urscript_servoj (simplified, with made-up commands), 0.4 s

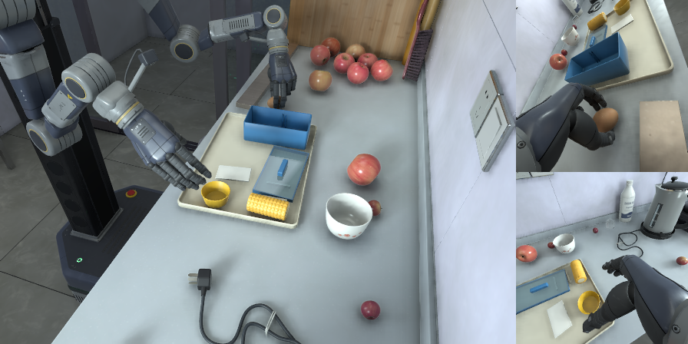R joints 10 6 7 124 10 -83 44, 469 -249 149, 39 48 -79, 72 -70 -7, 96, tips 15 -12 123, 21 106 124, 4 106 125, -13 107 122, -28 104 102. L joints 28 34 -18 72 45 -92 -67, 535 224 34, 0 0 -100, -47 88 0, 48, tips 15 -15 124, 24 -78 125, 6 -79 125, -10 -40 66, -21 -39 59. Torso joints 564. Base. Camera 743 -773 624, -19 73 -66, 96 27 3
right: servoj([0.1811, 0.0984, 0.1231, 2.1700, 0.1792, -1.4485, 0.7656])
right: rq_move(0)
right: set_thumb([0.015, -0.012, 0.123])
right: set_index([0.021, 0.106, 0.124])
right: set_middle([0.004, 0.106, 0.125])
right: set_ring([-0.013, 0.107, 0.122])
right: set_little([-0.028, 0.104, 0.102])
left: servoj([0.4843, 0.5972, -0.3180, 1.2647, 0.7927, -1.5989, -1.1623])
left: rq_move(127)
left: set_thumb([0.015, -0.015, 0.124])
left: set_index([0.024, -0.078, 0.125])
left: set_middle([0.006, -0.079, 0.125])
left: set_ring([-0.010, -0.040, 0.066])
left: set_little([-0.021, -0.039, 0.059])
set_torso([0.564])
set_base([0.000, 0.000, 0.0000])

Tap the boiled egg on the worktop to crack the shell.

left: servoj([0.4844, 0.5970, -0.3178, 1.2658, 0.7929, -1.5992, -1.1618])
left: rq_move(161)
left: set_thumb([0.015, -0.022, 0.124])
left: set_index([0.024, -0.070, 0.125])
left: set_middle([0.007, -0.074, 0.125])
